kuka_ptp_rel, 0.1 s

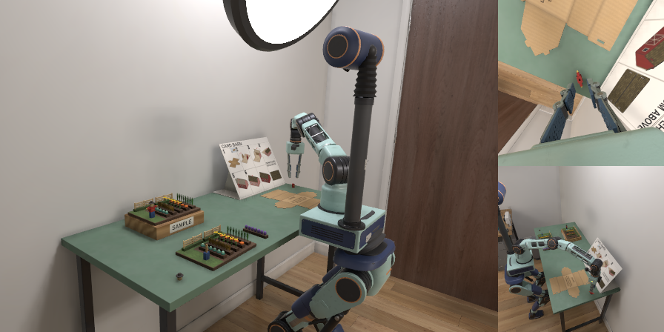R joints 35 64 -29 41 26 79 -4, 512 -483 80, 0 0 -100, 76 65 0, 30. Torso joints 288. Base. Camera -480 1224 554, 60 -77 -22, -79 -62 3

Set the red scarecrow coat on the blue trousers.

PTP_REL {A1 -0.07, A2 0.09, A3 0.07, A4 0.63, A5 0.02, A6 -0.66, A7 -0.17}
